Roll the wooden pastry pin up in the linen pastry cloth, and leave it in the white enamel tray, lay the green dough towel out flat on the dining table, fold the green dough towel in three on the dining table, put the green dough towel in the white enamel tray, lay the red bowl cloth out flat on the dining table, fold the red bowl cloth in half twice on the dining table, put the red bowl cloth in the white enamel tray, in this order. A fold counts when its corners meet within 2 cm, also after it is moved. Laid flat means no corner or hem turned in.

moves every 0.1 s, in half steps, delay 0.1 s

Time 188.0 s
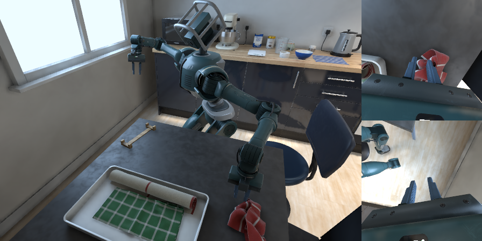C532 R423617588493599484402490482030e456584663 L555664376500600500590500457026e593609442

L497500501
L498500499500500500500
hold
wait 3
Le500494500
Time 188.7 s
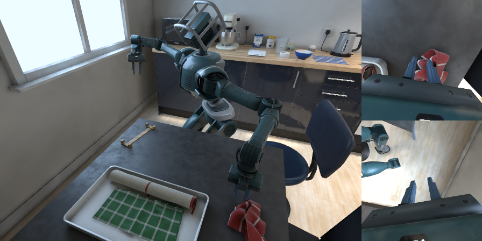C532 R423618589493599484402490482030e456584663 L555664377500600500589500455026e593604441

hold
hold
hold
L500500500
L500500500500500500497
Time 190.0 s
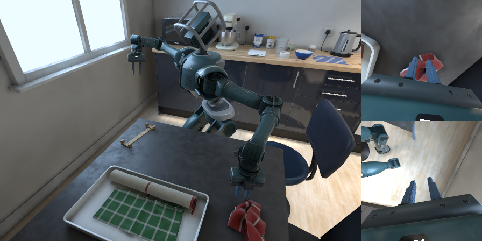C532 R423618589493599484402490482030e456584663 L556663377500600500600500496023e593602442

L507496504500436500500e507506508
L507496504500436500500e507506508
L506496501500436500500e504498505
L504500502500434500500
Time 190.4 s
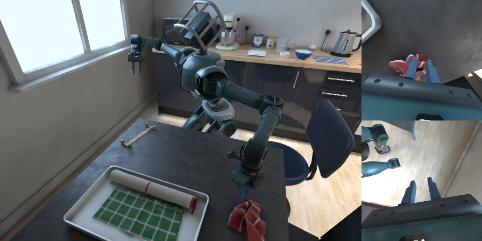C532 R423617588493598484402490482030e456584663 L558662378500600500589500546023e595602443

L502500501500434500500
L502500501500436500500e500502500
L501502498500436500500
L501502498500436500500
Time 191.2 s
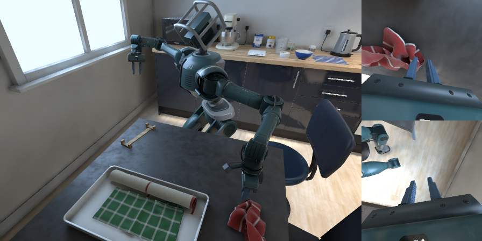C532 R423618589493599484402490482030e456584663 L559663378500600500515500599023e595603443

L500500500500434500500e500504500
L501500498500436500500
L501502498500440500500
L502502501500444500500
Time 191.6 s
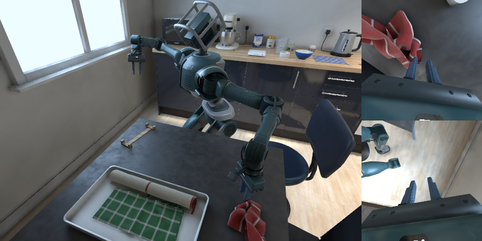C532 R423618589493599484402490482030e456585663 L559663378500600500469500595023e595603444

L500502500500456500500
L500500500500472500500e500504500
L500500500500486500500
hold
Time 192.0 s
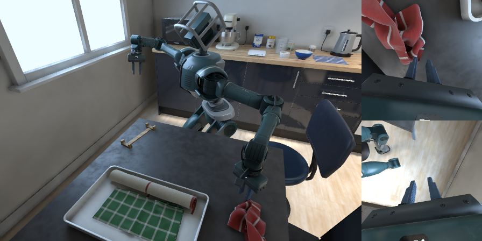C532 R423618589493599484402490482030e456585663 L559663378500600500444500583023e595602443

hold
hold
L500508500496500498500
L503516499493500496500
L503526499490500493500
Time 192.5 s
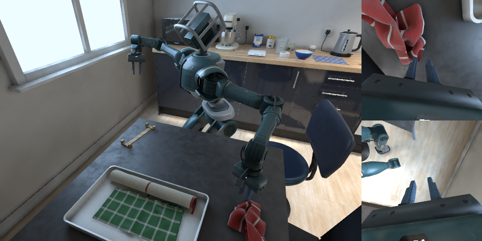C532 R423618589493598484402490482030e456585663 L559664378501600498443502582023e595603444

L505532498490500493500
L504534497493500496500
L505532496496500498500e498512499
L502530496
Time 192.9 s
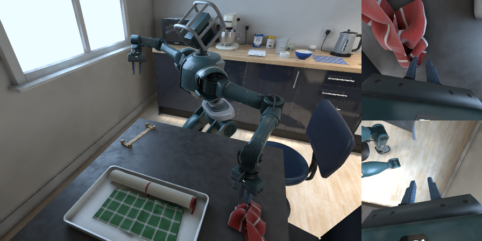C532 R423618589493598484402490482030e456585663 L560671378505600493444509582023e596603445

L501526498
L500520500
L498512499
hold
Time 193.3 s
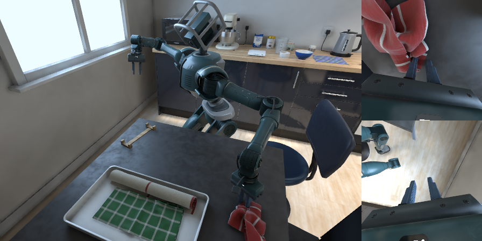C532 R423618589493598484402490482030e456584663 L560675377505600492444509582023e596604444

hold
L502508496500500500497
L504508493500500500489
L507508488
L508508489500500500495
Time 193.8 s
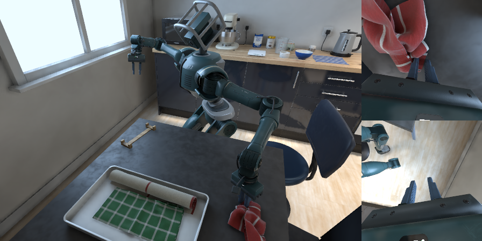C532 R423618589493598484402490482030e456584663 L560675377505600493444509582013e595604444

L507508490
L508508493
hold
L504504497
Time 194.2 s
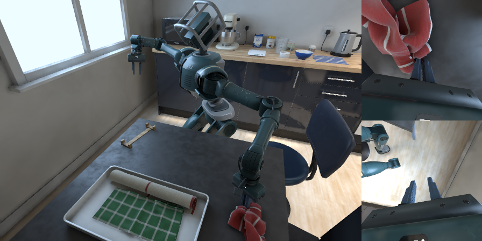C532 R423618589493598484402490482030e456584663 L561675375505600493444509582007e595604443

L503500499
L503498499500500500495
hold
L500498500
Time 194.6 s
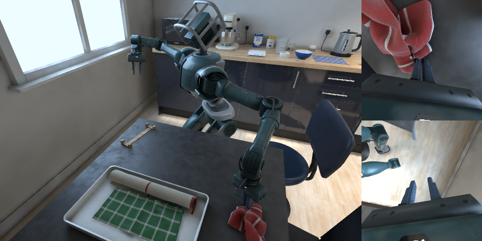C532 R423618588493599484402490482030e456584663 L562675375505600493444509582002e595604443

hold
hold
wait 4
L499496502502500501500
L499490502504500502500
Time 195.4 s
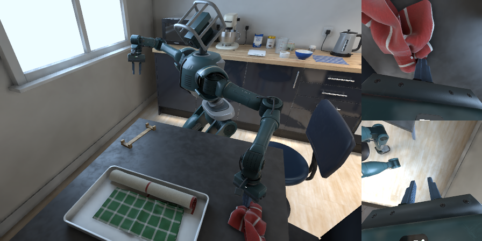C532 R423618589493599484402490482030e456584663 L562674375505600493444509582000e595604443

L496480503507500504500
L495472504508500506532
L496464503508500506500
L498458504507498504500
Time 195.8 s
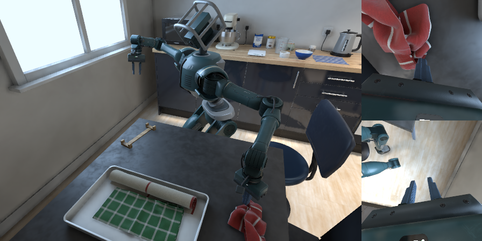C532 R423618588493599484402490482030e456584663 L561670376501600497444503583002e594603443

L495454502
L496456500e500496500
L497468501
L500482500
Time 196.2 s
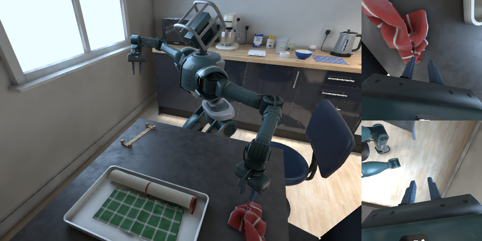C532 R423618589493599484402490482030e456584663 L560661376500600500443500582032e594602443

L500492500
hold
hold
L500508500498504499500
L502518501495508497500
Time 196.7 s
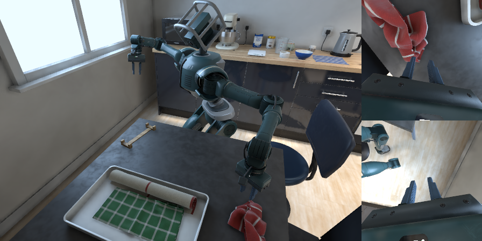C532 R423618589493599484402490482030e456584663 L560659376500600500443500582032e594601443

L502532501489512494500
L502542501487514491500
L504542497489510492500
L505536496493506496500
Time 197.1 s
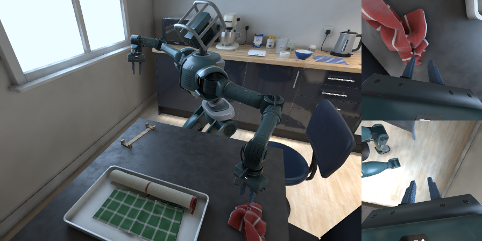C532 R423618589493598484402490482030e456584663 L560665376504600493450508586032e596602444

L504530493e498510499
L504526493498502499500e496512495
L503524495e496508495
L502522496e496506495
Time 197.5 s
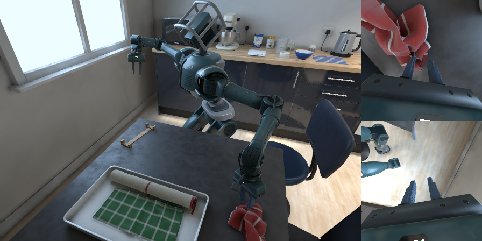C532 R423618589493599484402490482030e456585663 L561672375506599490453512587032e596603444

L501516498
L500510500
L500506500
hold
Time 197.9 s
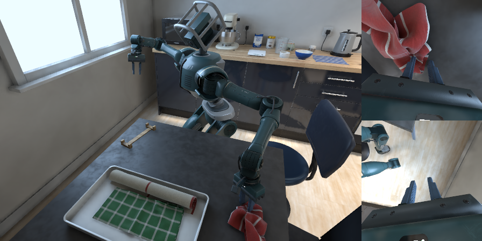C532 R423618589493598484402490482030e456585663 L561675374506599489453512587032e595604443

hold
L503508495500500500495
L505506491500500500484
L507508488
L507508488500500500490
L506508489502500501492
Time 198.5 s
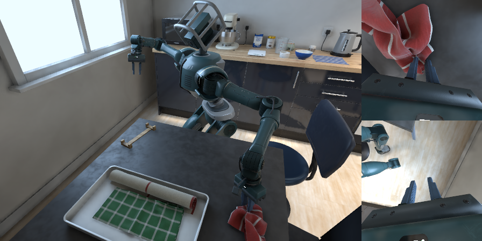C532 R423618589493598484402490482030e456585663 L562675373506599489453512587020e594604443

L507508488500500500493
L506508492500500500500
L505506496
L504502497
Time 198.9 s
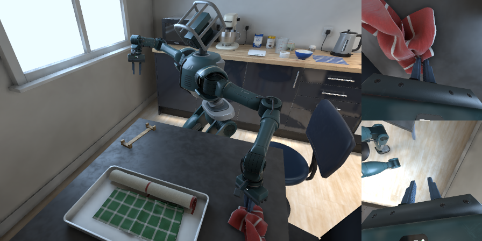C532 R423618589493598484402490482030e456585663 L563675371506599489453512587008e594604442

L503498499
hold
L500498500
hold
